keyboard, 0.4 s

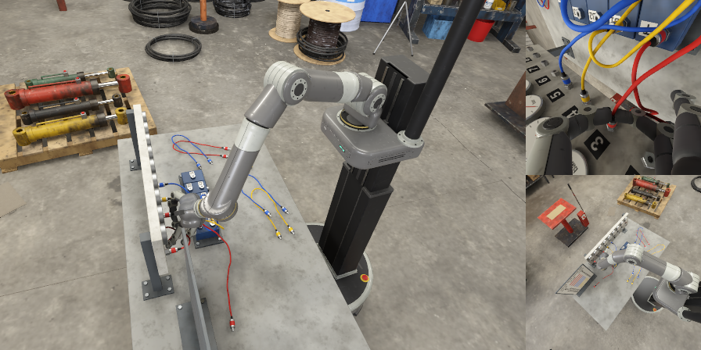R -241 991 810, -65 66 38, 24 64 -73, 0, tips 0 -13 156, 30 102 173, 0 10 159, -30 102 173. Base. Camera 1989, 5 69 72, 100 -8 0

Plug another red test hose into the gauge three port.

> a2 s1 index 0 -2 1 ring 0 -4 1
